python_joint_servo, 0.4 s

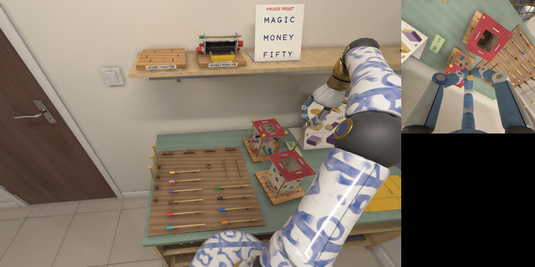R joints 46 34 22 56 -8 90 -129, 520 -285 1154, 7 6 -100, -21 98 4, 8, tips 0 -8 146, 13 8 146, -11 7 145. Torso joints 534. Base. Head -2 43. Camera 23 149 1564, 73 -2 -68, -3 -100 0
arm.servo_j([0.797, 0.591, 0.390, 0.972, -0.133, 1.578, -2.253])
arm.gripper.move(0.008)
arm.move_thumb(0.000, -0.008, 0.146)
arm.move_index(0.013, 0.008, 0.146)
arm.move_middle(-0.011, 0.007, 0.145)
torso.move(0.534)
base.move(0.000, 0.000, 0.000)
head.move(-0.028, 0.752)

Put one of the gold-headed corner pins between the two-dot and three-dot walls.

arm.servo_j([0.795, 0.584, 0.391, 0.961, -0.131, 1.596, -2.252])
arm.gripper.move(0.005)
arm.move_thumb(0.000, 0.008, 0.136)
arm.move_index(-0.011, -0.005, 0.129)
arm.move_middle(0.013, -0.002, 0.130)
